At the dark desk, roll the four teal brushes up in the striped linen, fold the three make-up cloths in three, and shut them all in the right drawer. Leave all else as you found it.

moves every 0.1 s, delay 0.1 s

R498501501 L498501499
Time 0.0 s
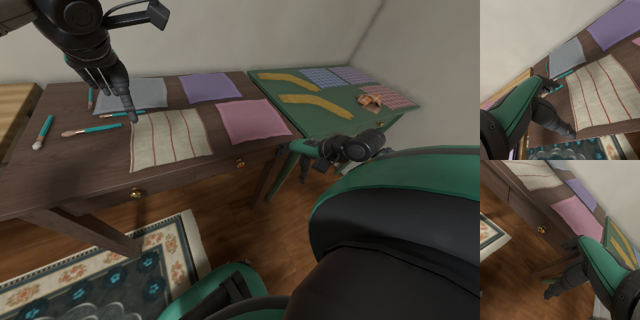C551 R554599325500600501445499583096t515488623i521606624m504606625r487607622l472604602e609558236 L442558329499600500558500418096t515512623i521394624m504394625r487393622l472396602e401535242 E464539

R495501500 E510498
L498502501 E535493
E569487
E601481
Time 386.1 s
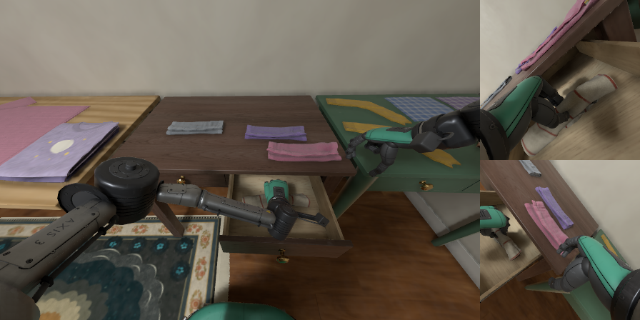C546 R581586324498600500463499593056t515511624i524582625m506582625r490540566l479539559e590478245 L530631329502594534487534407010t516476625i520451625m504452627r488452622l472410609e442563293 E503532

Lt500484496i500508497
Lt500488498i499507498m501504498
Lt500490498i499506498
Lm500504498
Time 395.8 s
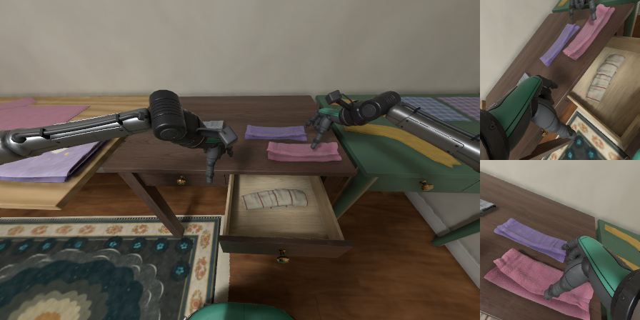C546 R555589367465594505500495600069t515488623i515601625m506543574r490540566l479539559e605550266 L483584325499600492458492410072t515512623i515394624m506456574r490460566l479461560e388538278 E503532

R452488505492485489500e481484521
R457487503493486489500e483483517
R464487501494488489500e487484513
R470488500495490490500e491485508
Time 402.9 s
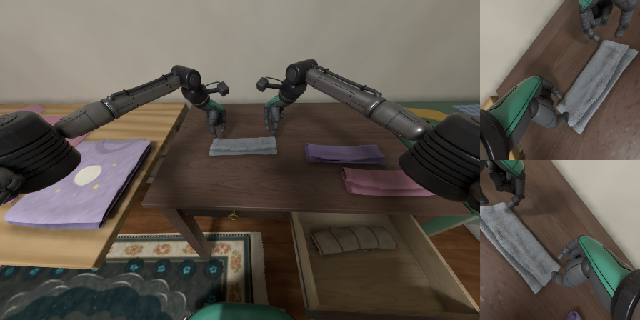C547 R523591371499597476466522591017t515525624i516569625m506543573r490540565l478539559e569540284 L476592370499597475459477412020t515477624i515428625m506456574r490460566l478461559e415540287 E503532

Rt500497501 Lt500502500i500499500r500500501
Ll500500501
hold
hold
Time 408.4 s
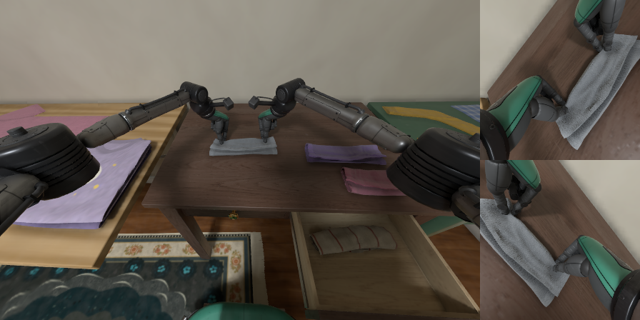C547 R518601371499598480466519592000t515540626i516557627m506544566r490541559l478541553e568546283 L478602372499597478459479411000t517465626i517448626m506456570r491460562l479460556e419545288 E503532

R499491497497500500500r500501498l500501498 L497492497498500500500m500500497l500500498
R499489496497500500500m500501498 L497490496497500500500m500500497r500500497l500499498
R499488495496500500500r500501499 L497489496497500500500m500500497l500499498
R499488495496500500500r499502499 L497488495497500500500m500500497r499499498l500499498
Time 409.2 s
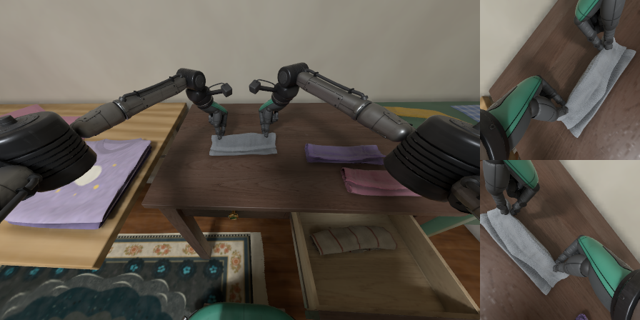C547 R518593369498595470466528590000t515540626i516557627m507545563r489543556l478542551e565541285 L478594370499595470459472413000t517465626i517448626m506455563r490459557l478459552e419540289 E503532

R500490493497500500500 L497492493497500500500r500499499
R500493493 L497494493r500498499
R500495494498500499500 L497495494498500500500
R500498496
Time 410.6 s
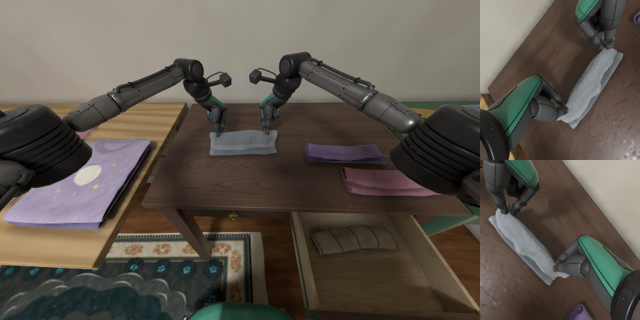C547 R518588365499594465466532588000t515540626i516556627m507545563r489543556l478542551e565538285 L478588367498594465459467415000t517465626i517448626m506455562r490457556l478458551e419538289 E503532

R499491491498501500500 L497492491498500500500
R499491492498500500500 L497491491
R499491492498500500500 L497491491498500500500
R499491492498500500500 L497491491498500500500
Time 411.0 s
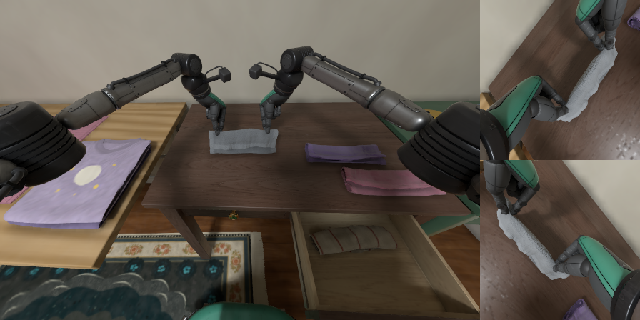C547 R518584362498593463466534588000t515540626i516556627m507545563r489543556l478542551e567537284 L477585364498593463459466415000t517465626i517448626m506455562r490457556l478458551e417537288 E503532

R500491492498500500500 L497491492498500500500
R500491492498500500500 L497492492498500500500
R499493493 L498494493
R499495494499500499500 L498496494
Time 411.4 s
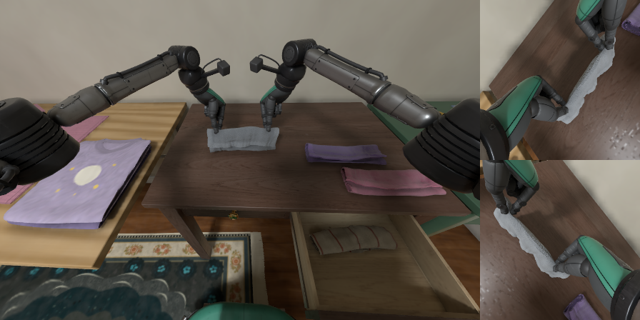C547 R518580360498592461466536587000t515540626i516556627m507545563r489543556l478542551e568535284 L477581362498592461459463416000t517465626i517448626m506455562r490457556l478458551e416535288 E503532

R499496495499500499500 L498497495499500500500
hold
hold
hold
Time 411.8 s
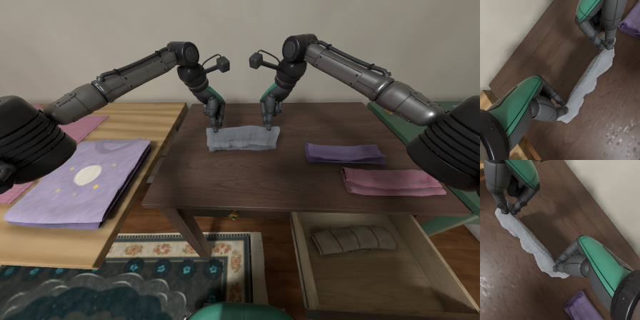C547 R518578359498591460466538586000t515540626i516556627m507545563r489543556l478542551e569535284 L477579360498591459460462417000t517465626i517448626m506455562r490457556l478458551e415535288 E503532

R499501498500500500500
hold
hold
R500500499
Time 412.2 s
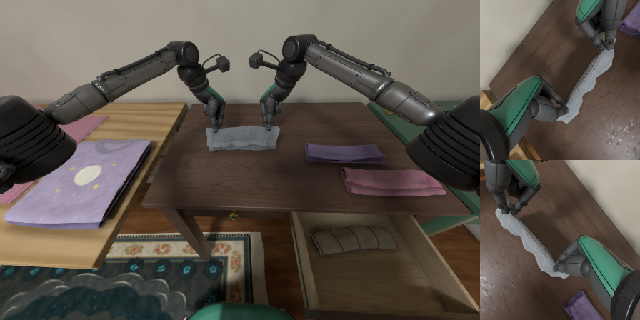C547 R518579358498591459466538586000t515540626i516556627m507545563r489543556l478542551e569535284 L477579360498591459460462417000t517465626i517448626m506455562r490457556l478458551e415535288 E503532

hold
hold
hold
hold
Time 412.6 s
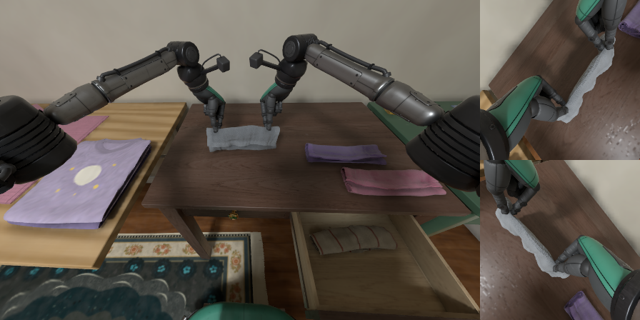C547 R518578359498591459466538586000t515540626i516556627m507545563r489543556l478542551e569535284 L477579360498591459459462417000t517465626i517448626m506455562r490457556l478458551e415535288 E503532

hold
R499498497 L497499497
R499496495 L497496495
R499493494 L497493493
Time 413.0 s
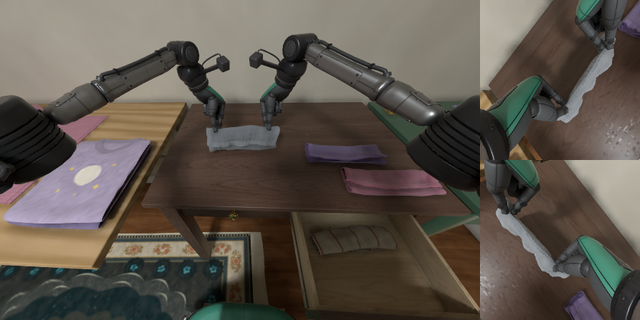C547 R518578358498591459466538586000t515540626i516556627m507545563r489543556l478542551e569535284 L477579360498591459460462417000t517465626i517448626m506455562r490457556l478458551e415535288 E503532

R499492492 L498492492
R499492491 L497492491
R499493489 L497493489
R499494488499500500500 L497495488
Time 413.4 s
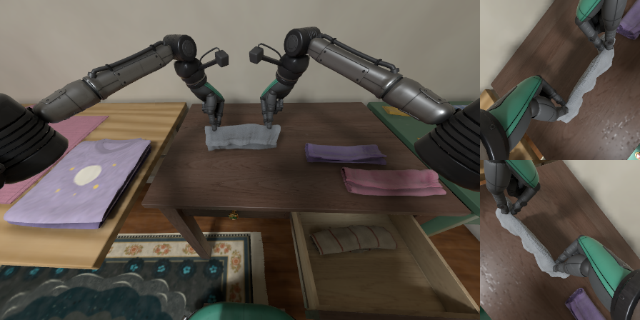C547 R518575356498591460466537586000t515540626i516556627m507545563r489543556l478542551e571534283 L477575358498591459460462417000t517465626i517448626m506455562r490457556l478458551e413534287 E503532

R499494487 L497495487499501500500
R499495486 L497496486e513493505
R499496485499500500500 L498496485
R499497486 L497497486
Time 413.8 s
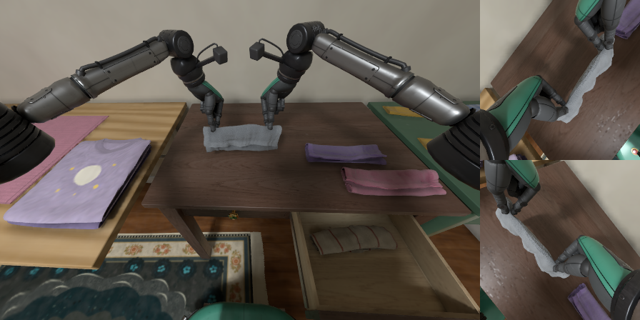C547 R518572351498591459466538586000t515540626i516556627m507545563r489543556l478542551e575534282 L477573353498591459459461417000t517465626i517448626m506455562r490457556l478458551e410533286 E503532

R498498488 L497498487
R498500490e511500495 L497500490
R498501492 L498501492499500500500
R499500495
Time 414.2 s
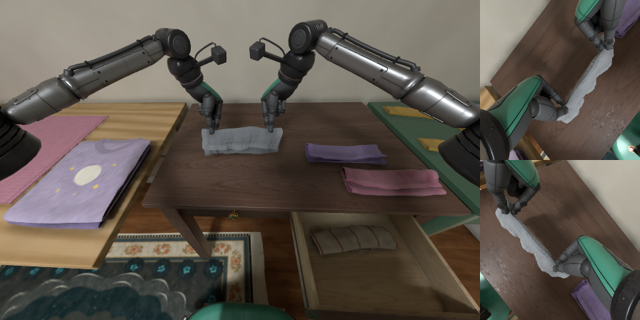C547 R518572347498591458466539586000t515540626i516556627m507545563r489543556l478542551e578534281 L477572349498591459459461417000t517465626i517448626m506455562r490457556l478458551e406532284 E503532

hold
hold
hold
hold
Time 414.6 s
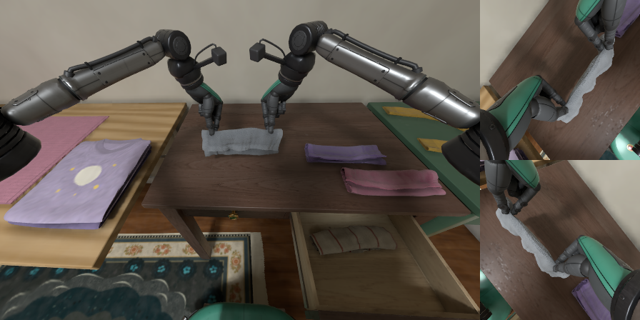C547 R518572346498591458466539586000t515540626i516556627m507545563r489543556l478542551e579533281 L477573348498591458459461418000t517465626i517448626m506455562r490457556l478458551e406532284 E503532

hold
hold
hold
R498500495 L497501494
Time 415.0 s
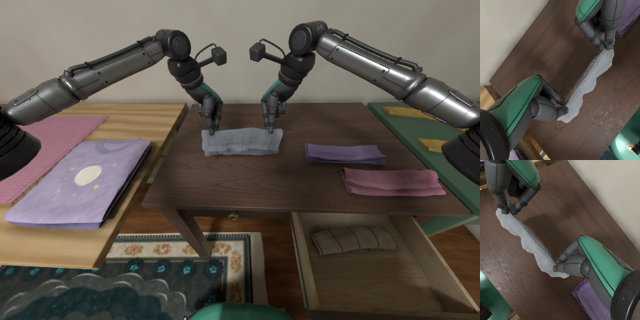C547 R518572346498591458466539586000t515540626i516556627m507545563r489543556l478542551e579533281 L477572348498591458459461418000t517465626i517448626m506455562r490457556l478458551e406532284 E503532

R498500490499500500500 L497501489
R498500484 L497500484499500499500
R498499480 L498499481
R498499478499500499500 L497499478
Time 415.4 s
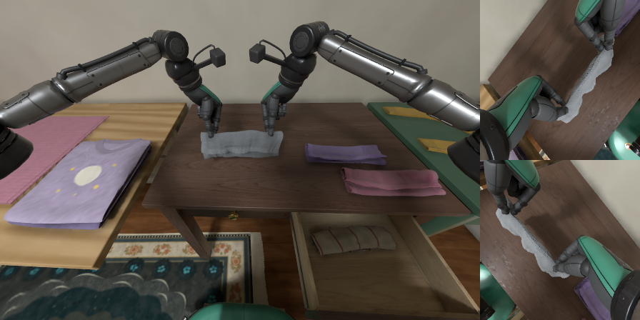C547 R517572342498591458466539586000t515540626i516556627m507545563r489543556l478542551e580534280 L477572344498590457459460418000t517465626i517448626m506455562r490457556l478458551e404533283 E503532

R497499477 L497500476499500500500
R497499476498500500500 L496500475
R497499475 L497500475498500500500
R498500475498500500500 L497500475
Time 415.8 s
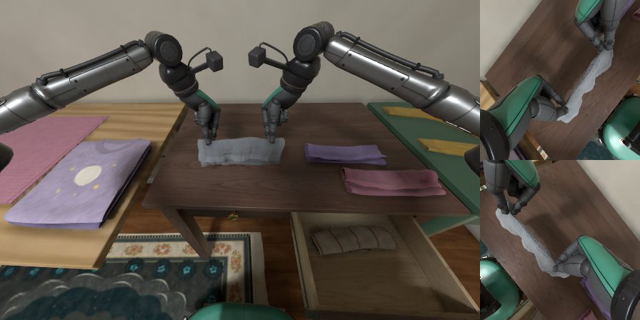C547 R517571333498590456466540585000t515540626i516556627m507545563r489543556l478542551e585535277 L476572335498590457459460418000t517465626i517448626m506455562r490457556l478458551e398533279 E503532

R497500476 L497500476
R497499476 L497500476499500500500e507495505
R497499476498500500500e518501488 L497499476e508494506
R497499476 L497499476498500500500e508495506
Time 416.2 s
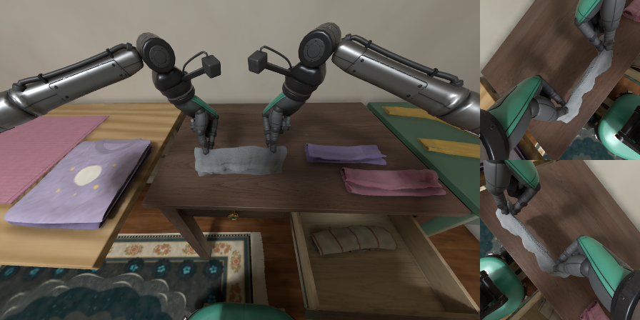C547 R517570323498590456466541585000t515540626i516556627m507545563r489543556l478542551e590536275 L476571325498589455459458419000t517465626i517448626m506455562r490457556l478458551e394533276 E503532

R497499477 L497499476
R497499478 L497500478
R497500480498500500500 L497500481499500500500
R497500485 L497500486
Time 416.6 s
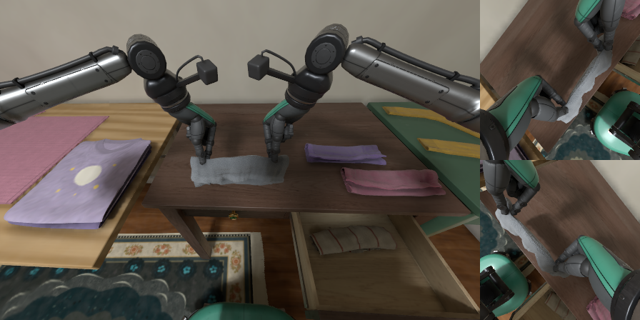C547 R517570315498589454466542584000t515540626i516556627m507545563r489543556l478542551e593535272 L476571317498589454460457419000t517465626i517448626m506455562r490457556l478458551e390533273 E503532

R498500490 L497500490
R498500495 L498501494
L498501497
hold
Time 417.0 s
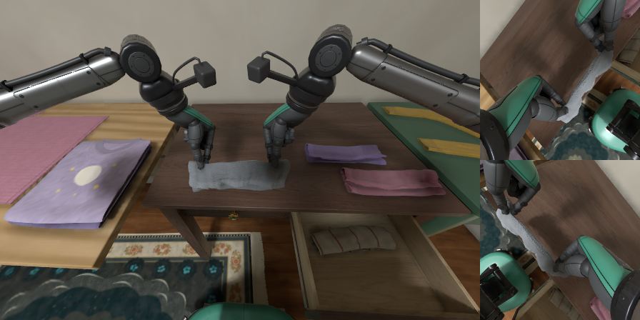C547 R516570311497588453466543584000t515540626i516556627m507545563r489543556l478542551e595535271 L476570313498589454460457419000t517465626i517448626m506455562r490457556l478458551e388533271 E503532

hold
hold
hold
hold
L497501499
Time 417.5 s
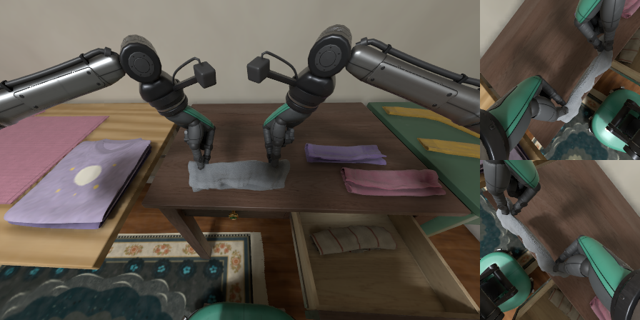C547 R516570311497588453466543584000t515540626i516556627m507545563r489543556l478542551e594535271 L475570313498589454460457419000t517465626i517448626m506455562r490457556l478458551e388533271 E503532

hold
hold
hold
hold
B500497500
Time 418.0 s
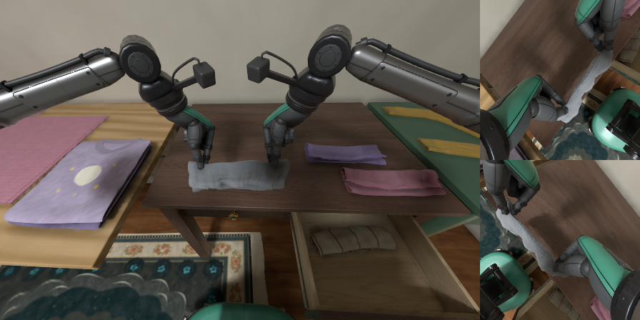C547 R516570311497588453466543584000t515540626i516556627m507545563r489543556l478542551e594535271 L475570313498589454460457419000t517465626i517448626m506455562r490457556l478458551e388533271 E503532

B499490500
B497481500
R501500499 B495472500
B494464500
